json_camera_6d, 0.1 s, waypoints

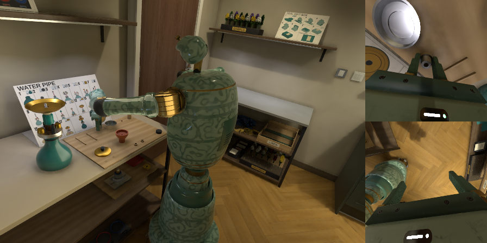R 254 -178 1655, -13 89 44, 54 -31 78, 110. L -524 37 1310, -13 89 44, 5 45 -89, 30. Base. Camera 716, 13 -89 -44
{"right": {"position": [0.254, -0.178, 1.655], "rotation": [-0.832, -0.339, 0.439, 0.540, -0.311, 0.782], "gripper": 0.110}, "left": {"position": [-0.524, 0.037, 1.310], "rotation": [0.990, 0.100, 0.101, 0.045, 0.452, -0.891], "gripper": 0.030}, "base": [0.000, 0.000, 0.000]}

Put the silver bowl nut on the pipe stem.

{"right": {"position": [0.254, -0.178, 1.655], "rotation": [-0.832, -0.340, 0.439, 0.540, -0.311, 0.782], "gripper": 0.110}, "left": {"position": [-0.524, 0.025, 1.299], "rotation": [0.991, 0.099, 0.086, 0.032, 0.449, -0.893], "gripper": 0.000}, "base": [0.000, -0.001, -0.001]}
